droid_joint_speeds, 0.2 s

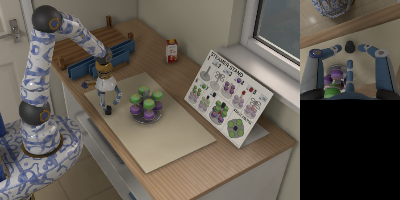R joints -20 15 -8 129 3 36 -30, 395 76 67, 0 0 -100, 77 64 0, 48, tips 0 -32 146, 28 16 146, -27 16 146. Torso joints 509. Camera -224 -1160 1192, 44 64 -63, 82 -57 0

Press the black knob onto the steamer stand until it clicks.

[0.03, 0.18, 0.03, 0.05, 0.04, -0.23, -0.04, 0.70, 0.000, 0.010, -0.003, -0.015, -0.009, -0.005, 0.020, -0.013, -0.005, 0.000]
